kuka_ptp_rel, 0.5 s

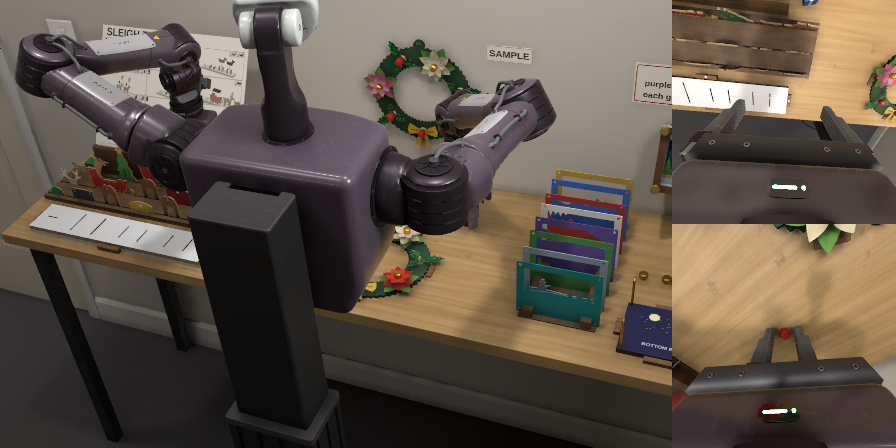R joints 89 15 -121 66 -61 11 -5, 563 -112 17, 0 0 -100, 51 86 0, 29. L joints -4 115 -4 117 -71 19 121, 373 424 209, 0 0 -100, 0 -100 0, 110. Torso joints 767. Base. Camera -958 -608 1242, 70 38 -60, 40 -91 -11

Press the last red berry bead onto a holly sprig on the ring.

R: PTP_REL {A1 0.73, A2 0.43, A3 0.35, A4 0.91, A5 -0.60, A6 0.03, A7 0.23}
R: GRIP(0.5)
L: PTP_REL {A1 0.05, A2 -0.02, A3 -0.05, A4 0.02, A5 0.00, A6 -0.03, A7 0.00}
